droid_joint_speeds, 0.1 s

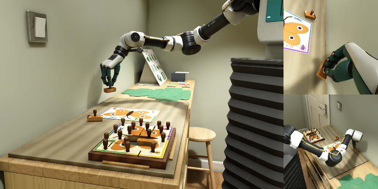R joints 7 60 87 71 -59 -31, 464 -539 112, 7 -11 -99, 92 40 2, 3, tips 15 36 124, 24 52 125, 6 54 125, -10 42 56, -22 41 51. Torso joints 436. Base. Camera 844 535 277, -45 -88 -19, -89 45 1

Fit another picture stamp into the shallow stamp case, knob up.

[-0.05, 0.02, 0.11, -0.05, 0.01, 0.11, 1.00, 0.000, 0.000, 0.000, 0.000, 0.000, 0.000, 0.000, 0.000, 0.000, 0.000, 0.000, 0.000, 0.000, 0.000, 0.000, 0.000, -0.007, 0.135, 0.34]
